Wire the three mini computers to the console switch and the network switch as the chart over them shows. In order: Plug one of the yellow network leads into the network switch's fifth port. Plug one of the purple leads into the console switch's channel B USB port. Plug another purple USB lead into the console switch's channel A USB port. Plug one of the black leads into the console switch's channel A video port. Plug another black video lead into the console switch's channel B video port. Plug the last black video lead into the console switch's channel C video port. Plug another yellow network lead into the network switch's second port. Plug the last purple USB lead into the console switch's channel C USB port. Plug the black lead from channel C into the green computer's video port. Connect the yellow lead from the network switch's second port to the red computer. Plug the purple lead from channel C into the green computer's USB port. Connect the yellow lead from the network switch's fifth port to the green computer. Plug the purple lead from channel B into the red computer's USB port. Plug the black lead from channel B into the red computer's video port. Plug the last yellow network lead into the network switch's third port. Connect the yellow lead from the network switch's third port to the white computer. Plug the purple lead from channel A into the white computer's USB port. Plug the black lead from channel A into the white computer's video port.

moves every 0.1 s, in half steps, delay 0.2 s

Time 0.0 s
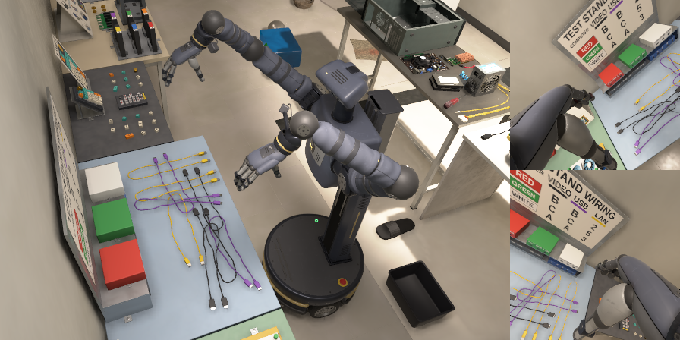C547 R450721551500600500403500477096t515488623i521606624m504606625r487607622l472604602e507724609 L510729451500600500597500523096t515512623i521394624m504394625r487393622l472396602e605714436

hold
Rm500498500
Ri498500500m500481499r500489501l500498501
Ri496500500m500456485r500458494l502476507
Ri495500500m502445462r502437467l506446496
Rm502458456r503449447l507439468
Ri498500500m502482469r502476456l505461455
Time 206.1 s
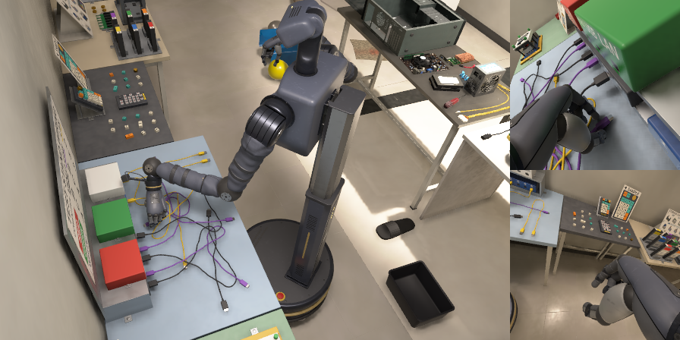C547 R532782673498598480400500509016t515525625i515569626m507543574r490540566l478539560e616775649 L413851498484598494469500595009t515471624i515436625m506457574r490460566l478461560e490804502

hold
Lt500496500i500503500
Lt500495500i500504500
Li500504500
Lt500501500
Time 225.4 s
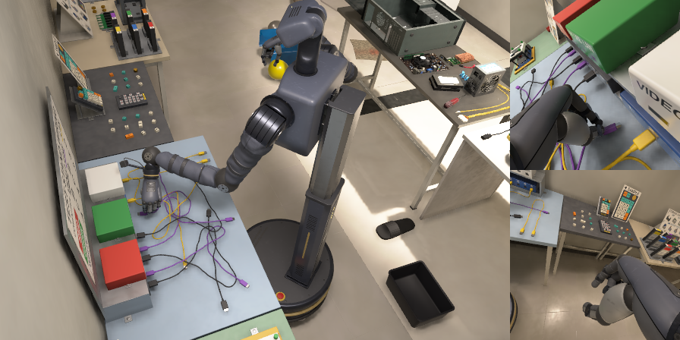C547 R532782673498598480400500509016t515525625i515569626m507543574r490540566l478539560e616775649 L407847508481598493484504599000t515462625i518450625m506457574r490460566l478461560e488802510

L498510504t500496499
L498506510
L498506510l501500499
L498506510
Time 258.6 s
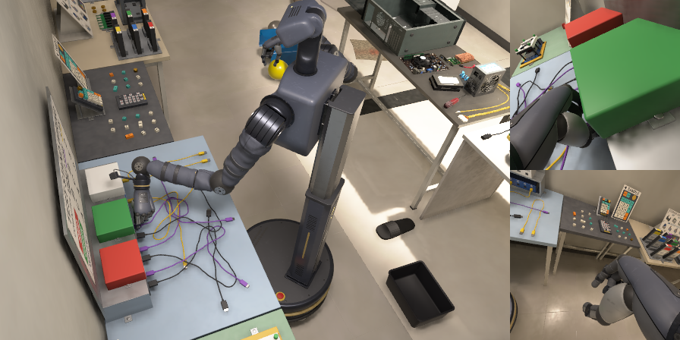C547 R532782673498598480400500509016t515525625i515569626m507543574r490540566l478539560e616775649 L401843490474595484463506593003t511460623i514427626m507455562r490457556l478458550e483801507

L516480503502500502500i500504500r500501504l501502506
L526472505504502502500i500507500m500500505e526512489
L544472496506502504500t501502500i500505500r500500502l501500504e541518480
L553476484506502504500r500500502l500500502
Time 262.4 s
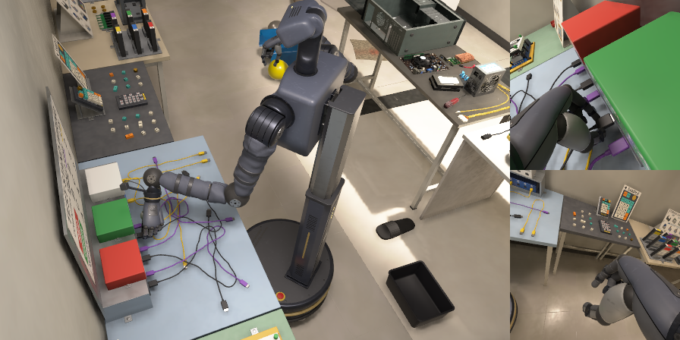C547 R532782673498598480400500509016t515525625i515569626m507543574r490540566l478539560e616775649 L410844479472596492472500596005t515468624i516440625m507457572r490460563l479461558e496806497

L494498504500490500500m500500497l500500498
L492498500500492500500m500500497r500500497l500500498
L490498498500494502500
L486498499t505470487m500500497r500499497l500499498
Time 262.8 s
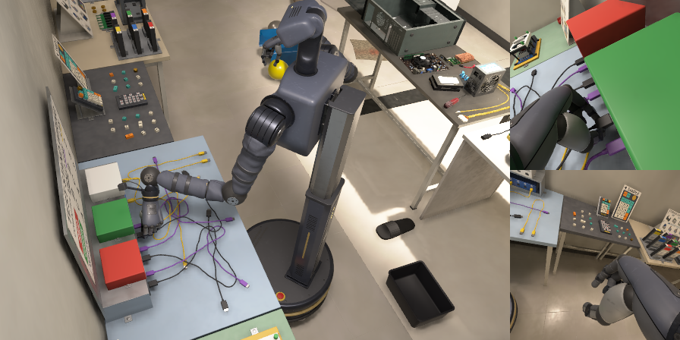C547 R532782673498598480400500509016t515525625i515569626m507543574r490540566l478539560e616775649 L410844479473596490464500593004t514467624i515439625m507456568r490460560l479460554e493805499

L484500497
L482500497m500500497l500499498
L482500497m500499498r499499499
hold
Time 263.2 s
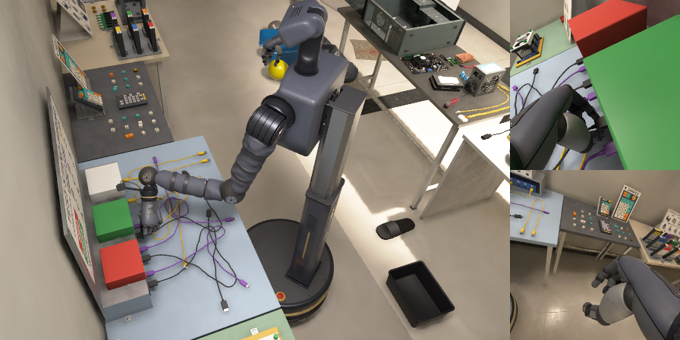C547 R532782673498598480400500509016t515525625i515569626m507543574r490540566l478539560e616775649 L409844479473596489463500593004t513467623i515439625m507456565r491459557l479460553e492804500

hold
Lt508471487r500499499l500499499
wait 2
L490502496500502500500t504485495i503518494
L496502498500500500500t499500500i500501500r500500501l500501501
L498502498t500501500i500499500
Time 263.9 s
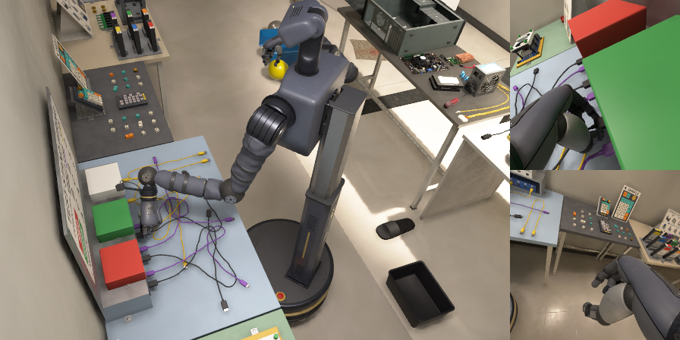C547 R532782673498598480400500509016t515525625i515569626m507543574r490540566l478539560e616775649 L409843479474596489463500593005t513467623i515439626m507455563r490458556l478458551e492804500

L498502500t500503500i500498500
Lt500503500i500497500
Lt501508500i500493499m500500502r500501502l501500501
L504494502i500493499m500501505r500502504
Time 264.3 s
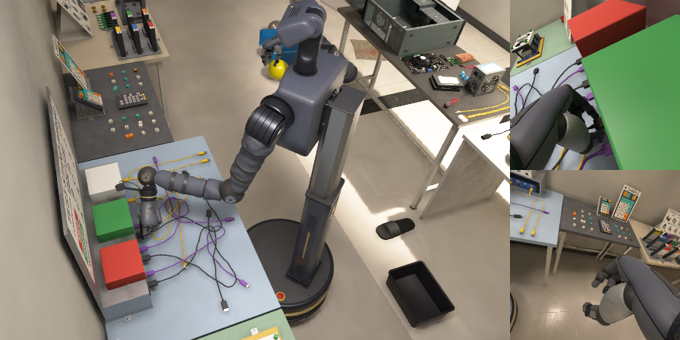C547 R532782673499598480400500509016t515525625i515569626m507543574r490540566l478539560e616775649 L409844479474596489463500593010t513470624i515435626m507455563r490458557l478459552e492804500

L508484502500502500500t502505501i500496500m499500506r500501504l501502505e508502492
L518474505500508500500i500499500m499500506l500501504e519506485
L528464509500518500500m499500506r500500502l500501503
L541458516500530500500m500500502r500500502l500500502
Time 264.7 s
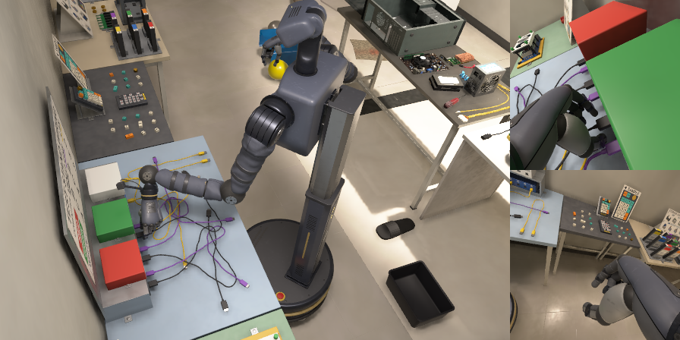C547 R532782673499598480400500509016t515525625i515569626m507543574r490540566l478539560e616775649 L411841480473596490465500594019t514477624i515429626m506456569r490459561l479461556e494805498

L549456528500540498500m500500502r500500502
L550464558500548496500m500500502r500500502l500500502
L550476586502550492500m500500502r500500502e554504488
L545490606500548490500r500500502l501500502e540502498
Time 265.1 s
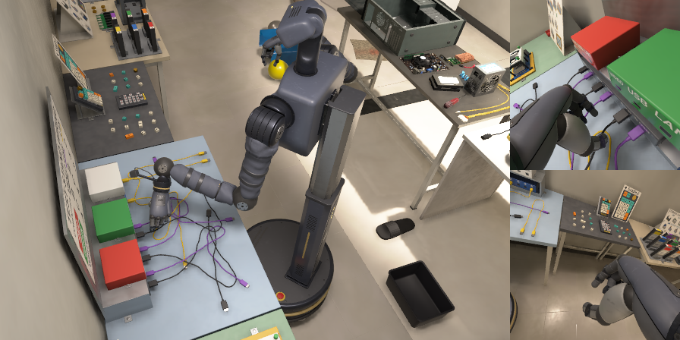C547 R532782673498598480400500509016t515525625i515569626m507543574r490540566l478539560e616775649 L421832487473596498493500600019t514477625i515429625m506456573r490459563l478461558e507807494

L539498612500544490500e526502509
L535502615500542490500r500501501e517502517
L535504615498542490500e511502522
L535506615498544490500e507502524
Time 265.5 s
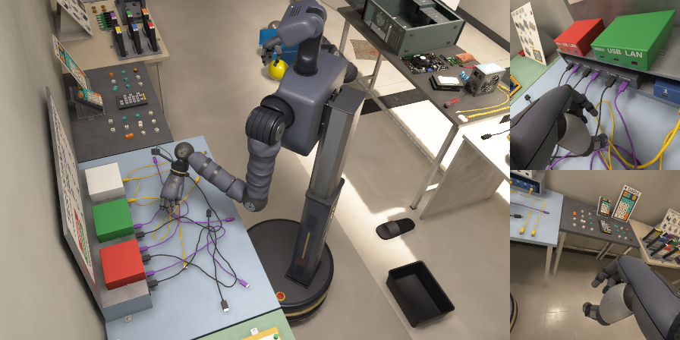C547 R532782673499598480400500509016t515525625i515569626m507543574r490540566l478539560e616775649 L430830511480598505527500596019t514477625i515429625m506456574r490459565l479461559e513808495

L535506615498544490500e503502526
L537508615498542492500e501502530
L535512613496540492500e497500532
L533518607496538492500e495498532
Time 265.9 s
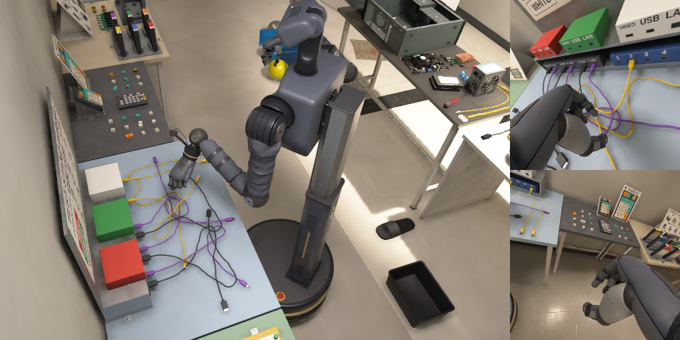C547 R532782673499598480400500509016t515525625i515569626m507543574r490540566l478539560e616775649 L437831533488599507553500585019t514477625i515429625m506456574r490460566l479461560e514808499

L530526593496534494500
L521540565498526496500
L512550538500516496500
L505546516
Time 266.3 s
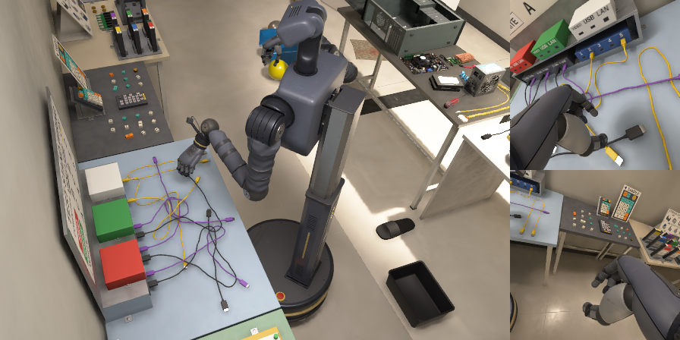C547 R532782673498598480400500509016t515525625i515569626m507543574r490540566l478539560e616775649 L445836555494600505573501568019t514477625i515429625m506456574r490460566l479461560e514808506

L502534504
L500518500
hold
L500500500
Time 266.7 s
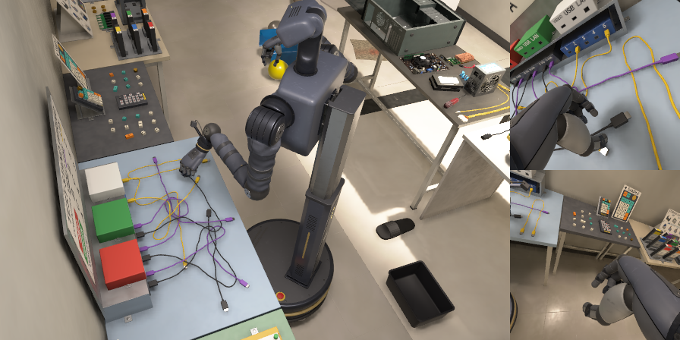C547 R532782673498598480400500509016t515525625i515569626m507543574r490540566l478539560e616775649 L446845558496600505576500564019t514477625i515429625m506456574r490460566l479461560e515808507

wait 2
L494502504e486500501
L489506512500498502500e474500503
L485510515500496502500e472498509
L485514515500496500500e474498511
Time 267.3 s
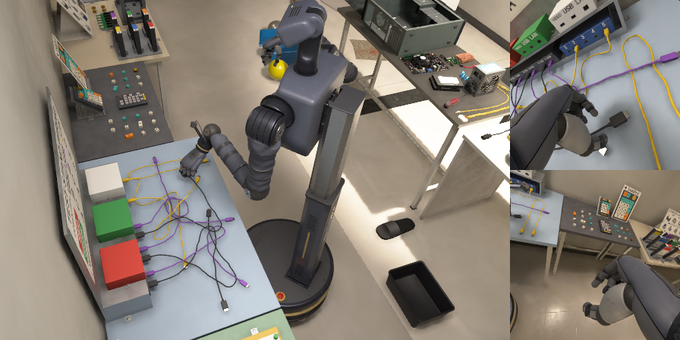C547 R532782673498598480400500509016t515525625i515569626m507543574r490540566l478539560e616775649 L446846559496600506576499565019t514477625i515429625m506456574r490460566l479461560e514808507

L488518510e482498509
L492518506500498500500e492498506
L498518502
L500516500
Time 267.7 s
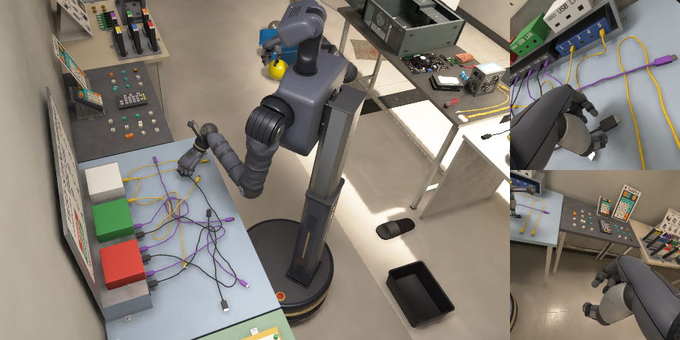C547 R532782673498598480400500509016t515525625i515569626m507543574r490540566l478539560e616775649 L442849562495600505575500567019t514477625i515429625m506456574r490460566l479461560e509807509

L500514500
L500512500
L500508500
hold
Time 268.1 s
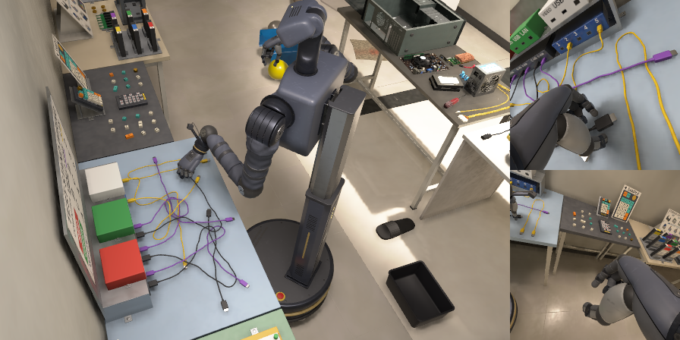C547 R532782673498598480400500509016t515525625i515569626m507543574r490540566l478539560e616775649 L442852562495600505574500567019t514477625i515429625m506456574r490460566l479461560e509807509

Lt502500500i500501500
hold
Lt502495500i500504500
Lt501495500
Li500505500
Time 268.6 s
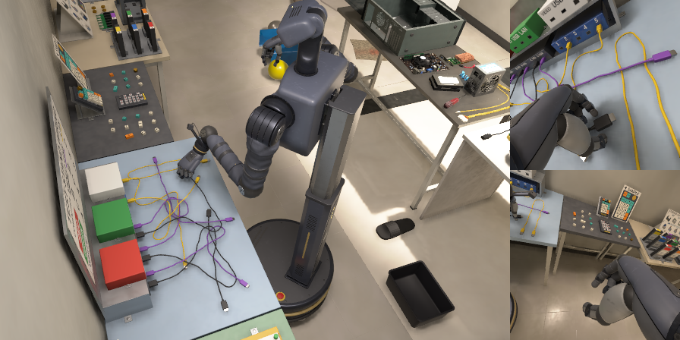C547 R532782673498598480400500509016t515525625i515569626m507543574r490540566l478539560e616775649 L442852562495600506574500567019t514477624i515429625m506456574r490460566l479461560e509807509

Lt500495500i500505500
Lt500495500i500506500
Lt500495500i500506500
Lt500495500i500507500
